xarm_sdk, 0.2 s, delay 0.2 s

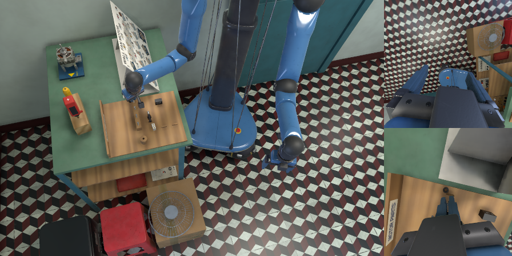R 320 -472 69, -19 -21 -96, -73 68 0, 8. L 594 231 130, 0 0 -100, 0 -100 0, 94. Base. Camera 1103 -108 1356, -46 -3 -89, -15 99 4
right.set_servo_cartesian([320.5, -471.6, 68.9, 179.9, -16.5, -132.8])
right.set_gripper_position(70)
left.set_servo_cartesian([594.2, 231.1, 129.8, -180.0, 0.0, 0.0])
left.set_gripper_position(850)
base.move(0.0, 0.0, 0.0)

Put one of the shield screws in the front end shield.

right.set_servo_cartesian([321.7, -472.3, 110.6, 182.3, -16.5, -133.4])
right.set_gripper_position(0)
left.set_servo_cartesian([594.4, 231.0, 129.9, -180.0, 0.0, 0.0])
